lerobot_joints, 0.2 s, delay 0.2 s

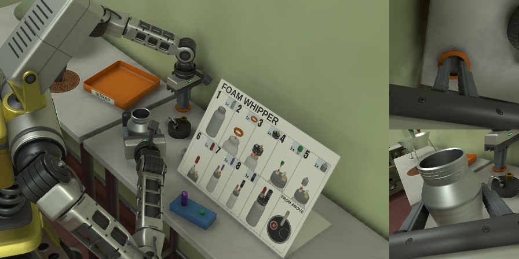R joints 42 33 -65 120 73 -26 160, 351 101 107, 13 97 -19, 99 -13 0, 78. L joints 101 39 -122 68 108 -71 138, 548 307 15, 0 0 -100, -91 -42 0, 14. Torso joints 425. Base. Camera -15 -1306 1262, 28 74 -62, 95 -31 5
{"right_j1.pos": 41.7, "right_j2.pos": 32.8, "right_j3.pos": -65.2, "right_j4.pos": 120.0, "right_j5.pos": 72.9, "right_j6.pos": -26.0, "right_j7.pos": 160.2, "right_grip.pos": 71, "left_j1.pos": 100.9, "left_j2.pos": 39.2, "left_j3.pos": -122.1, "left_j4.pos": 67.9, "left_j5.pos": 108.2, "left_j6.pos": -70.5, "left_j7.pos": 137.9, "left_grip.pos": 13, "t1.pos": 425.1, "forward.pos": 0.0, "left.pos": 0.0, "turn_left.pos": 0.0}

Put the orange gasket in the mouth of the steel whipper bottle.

{"right_j1.pos": 41.6, "right_j2.pos": 32.9, "right_j3.pos": -65.2, "right_j4.pos": 120.1, "right_j5.pos": 72.9, "right_j6.pos": -26.0, "right_j7.pos": 160.2, "right_grip.pos": 62, "left_j1.pos": 105.8, "left_j2.pos": 41.2, "left_j3.pos": -120.8, "left_j4.pos": 73.4, "left_j5.pos": 107.8, "left_j6.pos": -74.7, "left_j7.pos": 139.4, "left_grip.pos": 17, "t1.pos": 425.1, "forward.pos": -0.2, "left.pos": -0.1, "turn_left.pos": 0.0}
